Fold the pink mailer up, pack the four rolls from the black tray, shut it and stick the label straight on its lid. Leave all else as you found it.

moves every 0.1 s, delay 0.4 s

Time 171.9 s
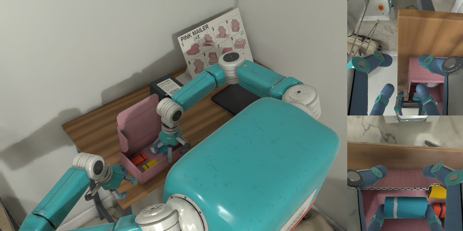C544 R498745452500600500400500506073t500460623i539500623m500546623r455500623e555676494 L459735410535588531406533510050t500532623i532500623m500469623r468500623e419683324

R500507499t500486500i515500500m500470493r528500493
Rt500486500i515500500m500472495r525500495
Rm500474496r524500496
R501498500m500475496r522500496
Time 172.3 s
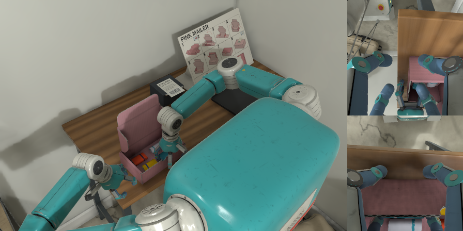C544 R498754452500600500400500506073t500460623i540500623m500546623r455500623e554681493 L458735410535588531406533510050t500532623i532500623m500469623r468500623e419683324

Rm500477497r521500497
Rm500478497r519500497
Rm500480497r517500498
Rm500481498r515500498
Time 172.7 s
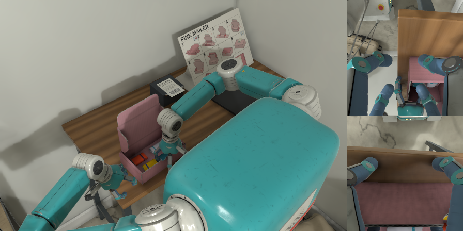C544 R498756451500600500400500506088t500446623i554500624m500547624r455500624e554682492 L458735410535588531406533510050t500532623i532500623m500469623r468500623e419683324

Rm500483498r514500499
Rm500484498r512500499
Rm500486499r511500499
Rm500488499r509500499
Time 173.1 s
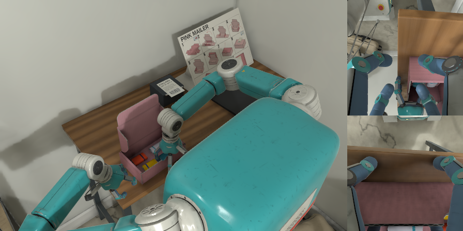C544 R498755452500600500400500506088t500445623i555500623m500547624r454500624e555682492 L458735410535588531406533510050t500532623i532500623m500469623r468500623e419683324

Rm500490499r508500499
Rm500491500r507500500
Rm500493500r506500500
Rm500495500r504500500
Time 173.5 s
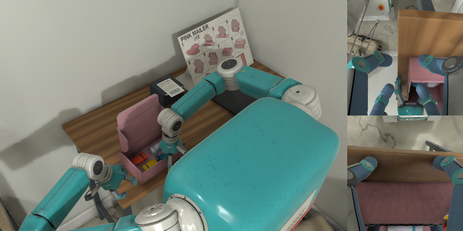C544 R498755452500600500400500506088t500445623i555500623m500547624r453500624e555682492 L458735410535588531406533510050t500532623i532500623m500469623r468500623e419683324

Rm500497500r503500500
Rm500498500r502500500
Rm500500499r501500500
Rm500501500r500500499
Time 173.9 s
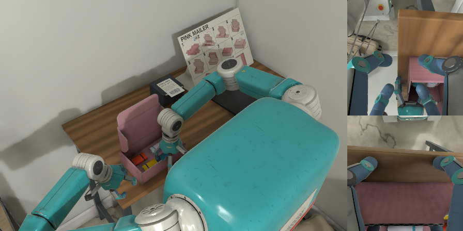C544 R498755452500600500400500506088t500445623i555500623m500547624r452500624e555682492 L458735410535588531406533510050t500532623i532500623m500469623r468500623e419683324

Rm500502500r499500500
Rm500503500r498500500
Rm500504500r498500500
Rm500505500r497500500
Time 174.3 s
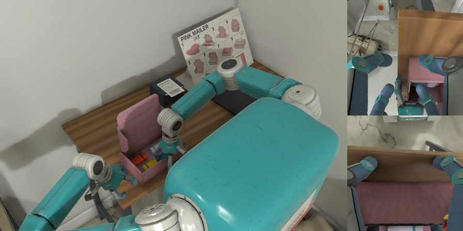C544 R498755452500600500400500506089t500445623i555500623m500548624r451500624e555682492 L458735410535588531406533510050t500532623i532500623m500469623r468500623e419683324

Rr496500500
hold
hold
hold
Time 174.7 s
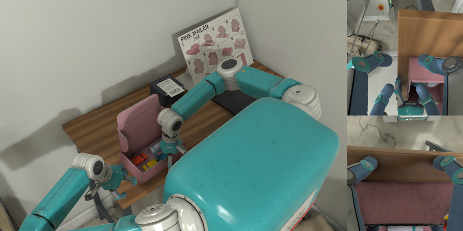C544 R498755452500600500400500506093t500445623i555500623m500551624r449500623e555682492 L458735410535588531406533510050t500532623i532500623m500469623r468500623e419683324

hold
R501478499503500503500t500498500i502500500m500503500r497500500 L498499505503500497500t500491500i491500500m500508500r509500500
R501458499506500506500 L496500510506500494500t500488500i488500500m500512500r512500500
R501449499510500509500t500498500 L496501512507500492500t500488500i487500500m500512500r513500500
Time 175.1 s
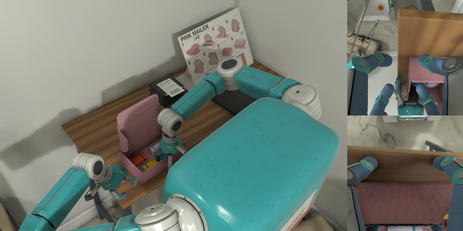C544 R498755452500600500400500506096t500445623i555500623m500554624r445500623e555682492 L458735410535588531406533510050t500532623i532500623m500469623r468500623e419683324

R501449498512500510500t500496500i504500500m500504500r497500500 L496501512507500492500t500489500i488500500m500512500r512500500
R495448498508500506500t500488500i512500500m500512500r489500500 L496501512507500493500t500492496i488500495m500511495r511500495
R488445499503500502500t500487500i515500499m500515499r485500499 L496501512507500493500t500497500i496500500m500503500r504500500
R485443499i512500499m500512499r488500499e490464495 L496501513506500493500t500495497i492500496m500508496r509500496
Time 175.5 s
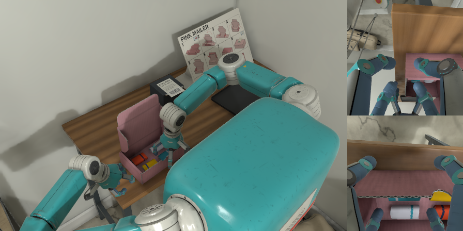C544 R498744452494600506400494506099t500444623i556500624m500556624r443500624e555677494 L457736413540584536408538513033t500523623i524500624m500476623r476500624e419684324

R485443500t500494500 L496501513506500492500t500487494i482500490m500518491r518500490e504513503
R485444504502500501500i502500500r498500500 L496500512507500492500t500499500i498500500m500501500r501500500
R486443510504500504500 L495500512508500493500t500496498i492500496m500507496r507500496
R488446513506500505500 L497503512507500493500t500506503i507500504m500493504r492500504
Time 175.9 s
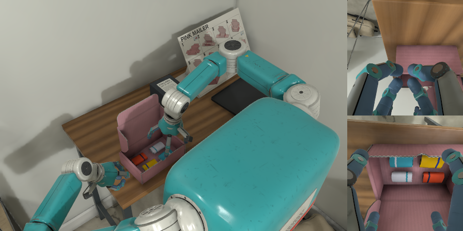C544 R494721451486598516401485505125t500431623i569500623m500569624r431500623e553664495 L455737419549575544413546517015t500514622i513500622m500486622r486500622e421689324

R486448516507500506500 L496501513506500493500i507500503m500495503
R478461523507500506500 L496500512506500493500t500504503r493500504
R470476532507500506500 L496500511506500493500r497500502
R465489539507500506500 L497500507504500495500
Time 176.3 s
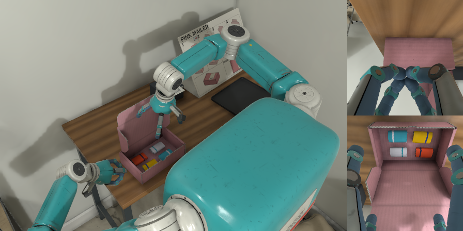C544 R488697454483597519402481504126t500427623i573500623m500573623r427500623e551649492 L454737424557564551419554522004t500509620i507500619m500492619r493500619e423695325

R463498541507500507500
R463503542507500507500 L501499500
R466507538506499506500
R477518526e493511498
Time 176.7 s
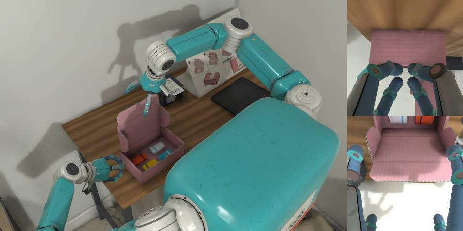C544 R477683466475592529404473502126t500427623i573500623m500573623r427500623e551640490 L452738430563554556425560527014t500514623i514500623m500486623r486500623e426701328

R490527511502500502500
R499519502
R501506499
hold
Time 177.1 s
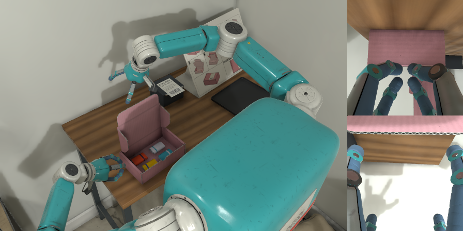C544 R461685484467587537406465499126t500427623i573500623m500573623r427500623e548644489 L452738430564553556425560528014t500514623i514500623m500486623r486500623e426703328

hold
R501499498 L506500504
R501499497 L512501509
R502499497 L514502511
